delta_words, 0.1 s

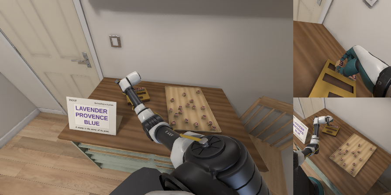R -122 533 679, -6 98 21, -26 -22 94, 9, tips 16 30 124, 16 63 125, 7 45 62, -10 42 56, -22 41 51. Base. Head -40 42. Camera 1470, 1 69 72, 100 -2 0

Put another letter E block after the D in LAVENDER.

R right 1 down 20 away 1 tipaway 1 close 9t502516496i502484495m500500500r500500500l500500500 B500500500 E501500
